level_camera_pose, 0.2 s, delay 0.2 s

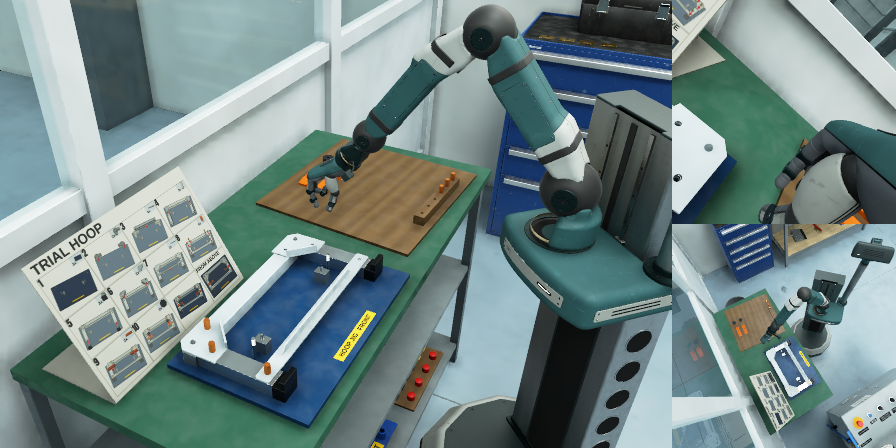R -29 816 1320, -1 100 0, -87 0 50, 10, tips 15 29 124, 15 65 126, 7 43 74. Base. Camera 1746, 0 55 83, 100 -1 0
R493704580499600500413500550010t500500500i500500500m500500500 B500500500

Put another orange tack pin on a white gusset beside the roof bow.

R515705602500600500427500568010t500499501
